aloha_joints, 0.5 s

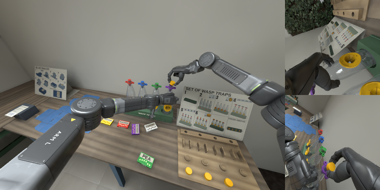R joints 95 40 -83 66 108 -53 -25, 647 -194 331, 17 17 -97, 67 70 24, 25, tips 15 27 124, 23 66 125, 6 67 126, -10 42 57, -22 41 52. L joints 83 0 -104 59 19 -5 -3, 645 -188 205, 89 -25 -37, 26 96 0, 53, tips 16 -13 125, 24 -82 125, 6 -80 125, -10 -43 56, -22 -41 51. Torso joints 357. Base. Head 0 36. Camera 85 -2 645, 80 0 -59, 0 -100 0
[1.453, -0.005, -1.811, 1.022, 0.333, -0.090, -0.052, 0.55, 0.016, -0.013, 0.125, 0.024, -0.082, 0.125, 0.006, -0.080, 0.125, -0.010, -0.043, 0.056, -0.022, -0.041, 0.051, 1.652, 0.703, -1.440, 1.150, 1.889, -0.923, -0.444, 0.26, 0.015, 0.027, 0.124, 0.023, 0.066, 0.125, 0.006, 0.067, 0.126, -0.010, 0.042, 0.057, -0.022, 0.041, 0.052, 0.357, 0.000, 0.000, 0.000, 0.002, 0.627]

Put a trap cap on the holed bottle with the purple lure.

[1.453, -0.004, -1.811, 1.023, 0.333, -0.090, -0.052, 0.39, 0.018, -0.044, 0.118, 0.022, -0.065, 0.123, 0.006, -0.066, 0.122, -0.010, -0.044, 0.056, -0.021, -0.041, 0.051, 1.638, 0.694, -1.440, 1.146, 1.882, -0.912, -0.444, 0.10, 0.014, 0.034, 0.123, 0.023, 0.064, 0.125, 0.006, 0.062, 0.124, -0.010, 0.042, 0.057, -0.021, 0.041, 0.053, 0.358, 0.000, 0.000, 0.000, 0.004, 0.629]
